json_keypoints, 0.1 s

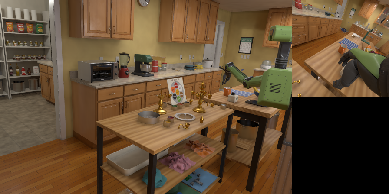R 576 -657 255, 20 -1 -98, 10 -99 3, 58, tips 15 10 125, 24 83 126, 6 83 125, -10 40 66. Base. Camera -97 1542 640, 58 -77 -26, -79 -61 5
{"arm": {"points": [551.9, -655.7, 372.8, 571.9, -617.6, 254.1, 579.5, -695.5, 256.2], "thumb": [14.7, 9.7, 124.8], "index": [24.1, 82.9, 125.6], "middle": [6.3, 83.2, 125.2], "ring": [-10.0, 40.3, 66.2]}, "base": [0.0, 0.0, 0.000]}

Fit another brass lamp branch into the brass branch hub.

{"arm": {"points": [564.3, -631.1, 331.3, 583.7, -593.6, 212.3, 592.4, -671.6, 215.1], "thumb": [14.7, 9.8, 124.9], "middle": [6.3, 83.7, 125.2], "ring": [-10.0, 40.4, 66.2]}, "base": [-0.2, 0.0, -0.001]}
